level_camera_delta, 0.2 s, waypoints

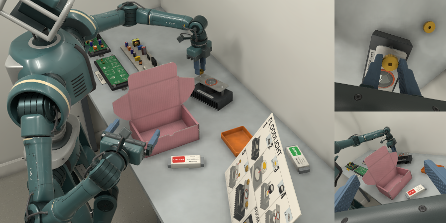R -144 874 1051, 31 12 94, 94 12 -32, 110. L 62 1144 1744, 1 100 -1, 66 1 75, 27. Base. Camera 1267, -4 61 79, 100 7 0

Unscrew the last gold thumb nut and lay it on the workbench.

R500500500 L500479500500512500473 B500500500
